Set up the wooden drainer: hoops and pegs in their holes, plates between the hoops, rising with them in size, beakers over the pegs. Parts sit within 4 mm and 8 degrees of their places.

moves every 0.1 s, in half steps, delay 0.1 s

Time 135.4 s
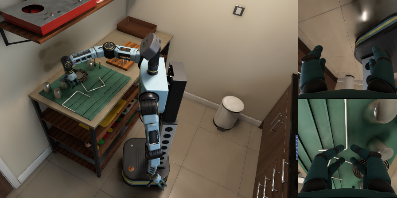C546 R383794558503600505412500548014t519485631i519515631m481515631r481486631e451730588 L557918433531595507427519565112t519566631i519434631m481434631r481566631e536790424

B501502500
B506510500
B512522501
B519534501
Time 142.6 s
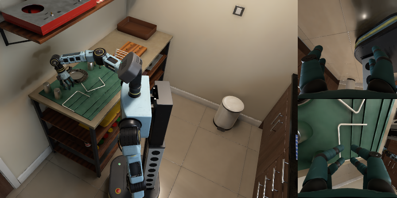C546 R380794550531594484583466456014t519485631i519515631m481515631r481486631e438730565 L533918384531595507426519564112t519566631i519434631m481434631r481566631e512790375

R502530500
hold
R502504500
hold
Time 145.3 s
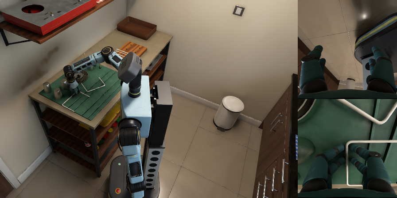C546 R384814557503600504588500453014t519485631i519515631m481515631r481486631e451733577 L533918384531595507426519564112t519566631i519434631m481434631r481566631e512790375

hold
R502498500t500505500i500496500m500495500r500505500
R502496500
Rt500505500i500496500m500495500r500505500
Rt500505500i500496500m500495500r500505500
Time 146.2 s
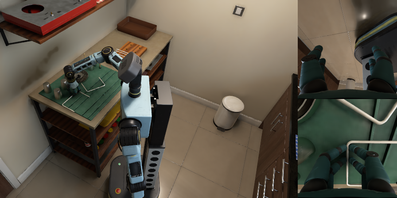C546 R384814557503600504588500453002t519492631i519510631m481509631r481491632e451732578 L533918384531595507426519564112t519566631i519434631m481434631r481566631e512790375

R502486498t500511494i500482491m500482490r500518490
R502478500t500510495m500482491r500517491
R502472500
R502468500
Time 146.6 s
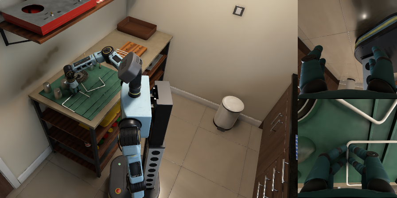C546 R384811557503600504588500453000t519493630i519509631m481508631r481492631e452732578 L533918384531595507426519564112t519566631i519434631m481434631r481566631e512790375

R502468500e504486504
R502472500e502486504
R502480500
hold
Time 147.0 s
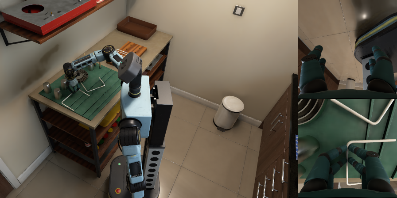C546 R384806557503600504588500453000t519493630i519509631m481509631r481492631e452730579 L533918384531595507426519564112t519566631i519434631m481434631r481566631e512790375

hold
hold
R514502502496500498500
R526506506490500494500
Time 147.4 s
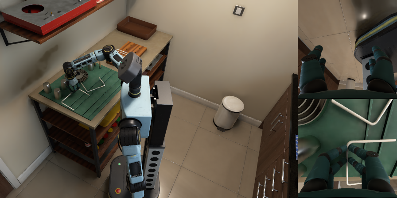C546 R385806558503600503588499453000t519493630i519509631m481509631r481492631e453730579 L533918384531595507426519564112t519566631i519434631m481434631r481566631e512790375

R540512512486498492500
R544518514484498490500
R536526510486498492500
R524532506492500494500
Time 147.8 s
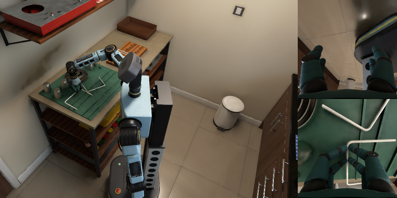C546 R391809559508600496589491454000t519493630i519509631m481509631r481492631e457731582 L533918384531595507426519564112t519566631i519434631m481434631r481566631e512790375

R514528502496500496500
R506520500
hold
hold
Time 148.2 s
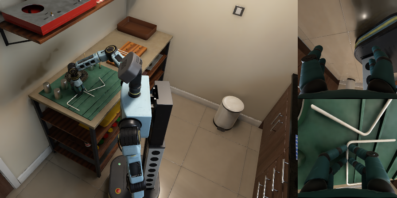C546 R392813559509599494588489455000t519493630i519509631m481509631r481492631e456732581 L533918384531595507426519564112t519566631i519434631m481434631r481566631e512790375

hold
R502498500
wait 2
Rt500504498i500491496m500491496r500509496
Rt500501500i500501500m500499500r500499500
Rt500498500i500502500m500502500r500498500
Rt500496500i500504500m500504500r500496500
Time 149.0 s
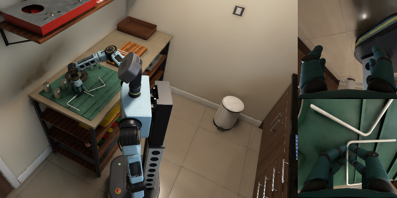C546 R392813559509599494588489455005t519491630i519512631m481511631r481490631e456732581 L533918384531595507426519564112t519566631i519434631m481434631r481566631e512790375

Rt500496500i500503500
Rt500497500m500503500r500497500
Rt500498500r500497500
Rt500498500m500502500
hold
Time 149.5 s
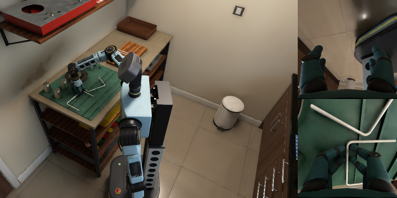C546 R392813559509599494588489455012t519486630i519514631m481515631r481486631e456732581 L533918384531595507426519564112t519566631i519434631m481434631r481566631e512790375

hold
R502486498
R500462494t500499501
R492436478
R480418454500502498500
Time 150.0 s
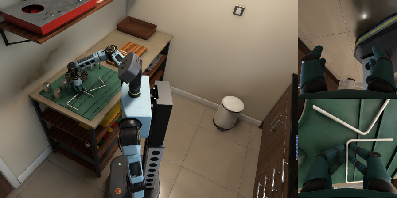C546 R391807558509599494588489454013t519485631i519514631m481515631r481485631e457731582 L533918384531595507426519564112t519566631i519434631m481434631r481566631e512790375

R472424438500502496500
R472446438498502494500
R478476452
R488504472
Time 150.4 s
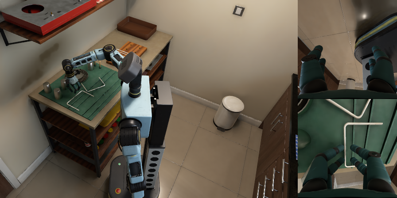C546 R387799549512599494588487454013t519485631i519514631m481515631r481485631e451729578 L533918384531595507426519564112t519566631i519434631m481434631r481566631e512790375

R496516488
R502514496
hold
R502502498
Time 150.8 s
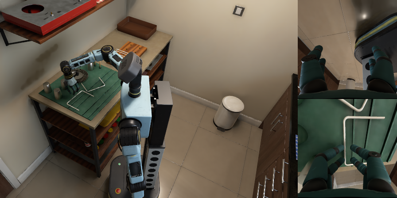C546 R386801548512599493588486454013t519485631i519514631m481515631r481485631e450729577 L533918384531595507426519564112t519566631i519434631m481434631r481566631e512790375

hold
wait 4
R500522500502500500500e492502496
R500546500e486508490
R500560500
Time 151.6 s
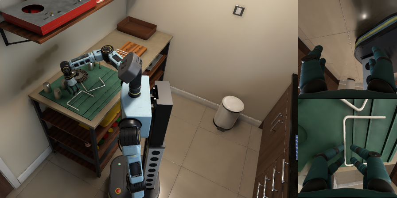C546 R386803548512599493588486454013t519485631i519514631m481515631r481485631e449730576 L533918384531595507426519564112t519566631i519434631m481434631r481566631e512790375

R500560500
R502546500500502500500
R502530500
hold
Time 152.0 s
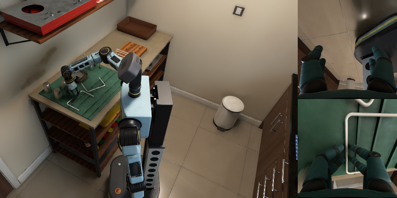C546 R386812548513599494587486453013t519485631i519514631m481515631r481485631e447733575 L533918384531595507426519564112t519566631i519434631m481434631r481566631e512790375

hold
hold
hold
Rt500506500i500495500m500494500r500505500
hold
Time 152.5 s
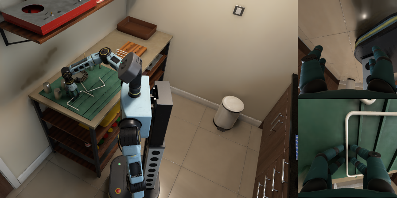C546 R386814548512599494587486453008t519488632i519512631m481512631r481487631e447733575 L533918384531595507426519564112t519566631i519434631m481434631r481566631e512790375

Rt500506500i500495500m500494500r500505500
Rt500506500i500495500m500494500r500505500
Rt500501500i500499500m500499500r500505500
Rt500505497i500493497m500493497r500506497
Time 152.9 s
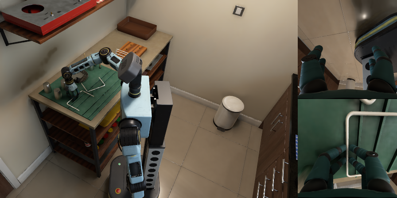C546 R386813548512599494587486453003t519491632i519511632m481510632r481491632e447733575 L533918384531595507426519564112t519566631i519434631m481434631r481566631e512790375

Rt500509495i500486493m500486493r500513494
Rt500513493i500481489m500480489r500517490
Rt500512494i500481490m500481490
Ri500482491
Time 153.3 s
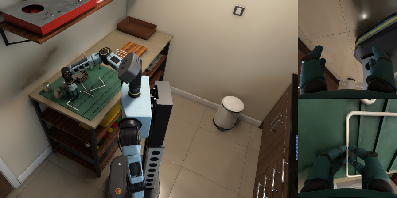C546 R386814548512599494587486453000t519493631i519509631m481508631r481492631e447733575 L533918384531595507426519564112t519566631i519434631m481434631r481566631e512790375

Rt500511495m500482491r500516492
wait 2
R502496500
R502492500
R502486500
R502480498
R502472498
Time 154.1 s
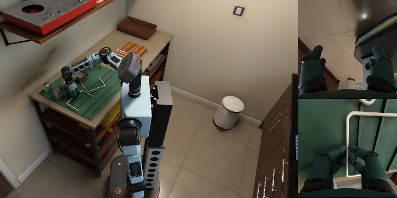C546 R386812548512599494587486453000t519493631i519509631m481508631r481492631e448732575 L533918384531595507426519564112t519566631i519434631m481434631r481566631e512790375

R502468500
R502468500
R502472500
R502480500
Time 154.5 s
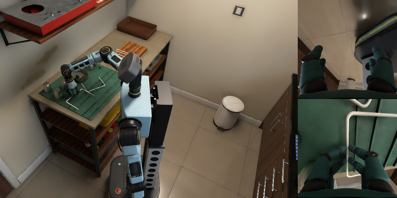C546 R386807548512599494587486453000t519493631i519509631m481508631r481492631e448731576 L533918384531595507426519564112t519566631i519434631m481434631r481566631e512790375

hold
hold
hold
hold
R502470498
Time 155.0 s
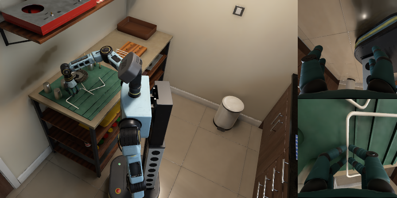C546 R386806548512599494587486453000t519493631i519509631m481508631r481492631e449730576 L533918384531595507426519564112t519566631i519434631m481434631r481566631e512790375

R502440498
R502408500
R502388500
R502378500
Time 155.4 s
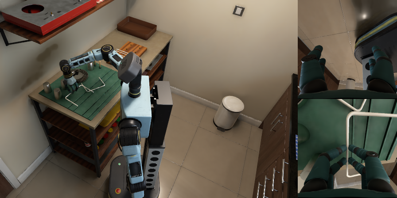C546 R386794548512599494587487453000t519493631i519509631m481508631r481492630e450727577 L533918384531595507426519564112t519566631i519434631m481434631r481566631e512790375

R502378498e506458500
R502394498e500462496
R502418498e500472496
R502450500
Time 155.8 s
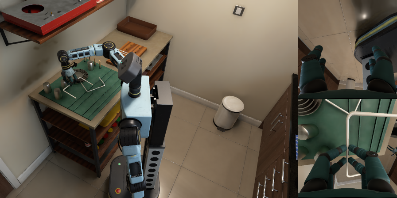C546 R386775548512599494587486453000t519493631i519509631m481508631r481492630e451721577 L533918384531595507426519564112t519566631i519434631m481434631r481566631e512790374

R502476500
hold
hold
hold
B499497499
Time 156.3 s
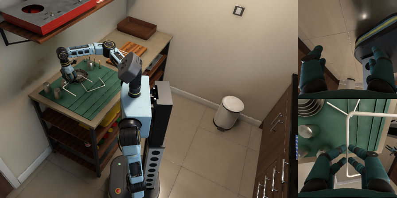C546 R386773548512599494587486453000t519493631i519509631m481508631r481492630e451720577 L533918384531595507426519564112t519566631i519434631m481434631r481566631e512790374

B495489495
B490477490
B484465486
B480455482
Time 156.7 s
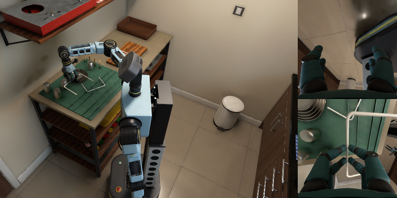C546 R390773556512599494586486451000t519493631i519509631m481508631r481492630e458720588 L534918390531595507427519566112t519566631i519434631m481434631r481566631e513790384

B477448478
B475445476
B474444477
B475446478
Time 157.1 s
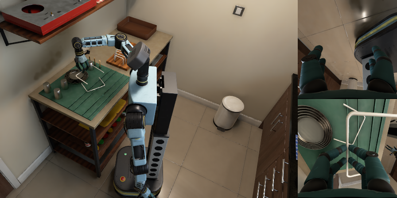C546 R406773589512599493583486445000t519493631i519509631m481508631r481492630e476720616 L539918413531595504432519570112t519566631i519434631m481434631r481566631e517790408

B477450479
B480457481
B485467486
B490478491
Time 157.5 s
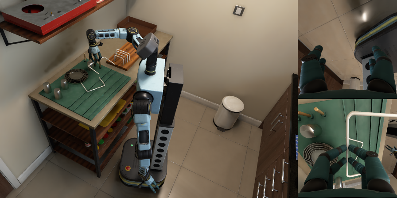C546 R423773617511599492579486441000t519493631i519509631m481508631r481492630e492720637 L544918432531595502436520574112t519566631i519434631m481434631r481566631e522790427

Rt500510496m500482490 B495490496
B498493497
B497486494
B493473490
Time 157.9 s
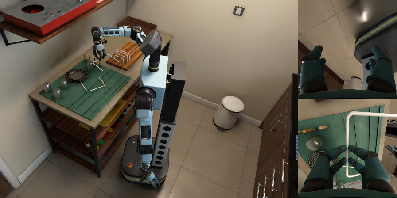C546 R427772623511599492578486439001t519492631i519509631m481508631r481492631e497720642 L545918438532595502438519576112t519566631i519434631m481434631r481566631e523790433

B489461485
B486452481
B485445479
B484442478
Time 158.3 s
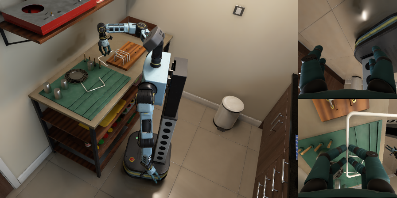C546 R439773646511599491575486436001t519492631i519509631m481508631r481492631e512720664 L549918454532595500441519578112t519566631i519434631m481434631r481566631e526790453

B483441477
B483444478
B485448480
B488455483
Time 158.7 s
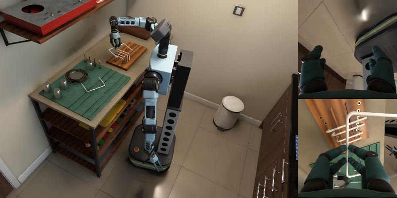C546 R458773676510599490571486431001t519492631i519509631m481508631r481492631e531720689 L554918478532595498446519582112t519566631i519434631m481434631r481566631e532790477

B491465486
B494477490
B497489495
hold
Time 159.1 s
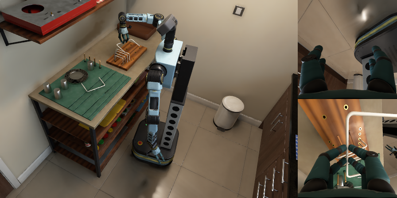C546 R469773693510599490568486428001t519492631i519509631m481508631r481492631e540720700 L558918491531595497450520584112t519566631i519434631m481434631r481566631e534790488

hold
hold
hold
hold
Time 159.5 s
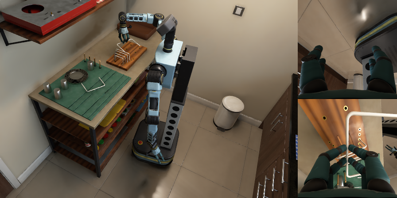C546 R469773692510599490568486428001t519492631i519509631m481508631r481492631e540720699 L558918490532595497450519584112t519566631i519434631m481434631r481566631e534790488

hold
hold
hold
R504498499499492509500
